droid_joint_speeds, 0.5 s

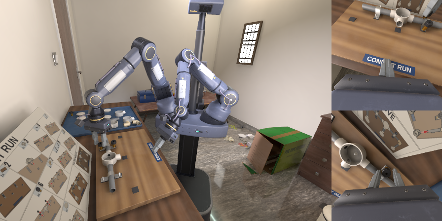R joints -10 45 -53 90 23 50 140, 470 -408 60, 0 0 -100, -7 -100 0, 34. L joints -81 73 -47 115 -39 -32 64, 414 -149 36, 50 -46 -73, -67 -74 1, 0. Torso joints 533. Base. Camera 1002 16 478, -91 -19 -36, -22 98 4

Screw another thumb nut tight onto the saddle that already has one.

[0.07, -0.06, 0.14, 0.01, -0.15, -0.05, -0.47, 0.69, 0.00, 0.00, 0.00, 0.00, 0.00, 0.00, 0.00, 1.00, 0.000, 0.000, 0.000, 0.000]
